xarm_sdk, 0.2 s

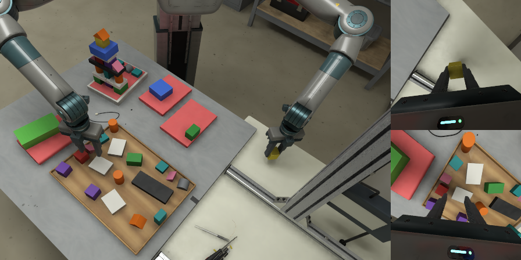R 534 -439 101, -1 1 -100, 40 91 0, 55. L 632 271 67, 1 0 -100, 5 100 0, 38. Base. Camera 1087 -263 1015, -53 21 -82, 21 97 11
right.set_servo_cartesian([534.3, -439.4, 101.4, 179.8, -0.5, 156.1])
right.set_gripper_position(363)
left.set_servo_cartesian([631.6, 271.3, 66.7, 179.7, 0.3, 177.2])
left.set_gripper_position(250)
base.move(0.0, 0.0, 0.0)

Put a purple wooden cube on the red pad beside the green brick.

right.set_servo_cartesian([545.3, -506.3, 96.5, 180.0, -0.3, 145.9])
left.set_gripper_position(0)
base.move(0.1, 0.0, 0.0)
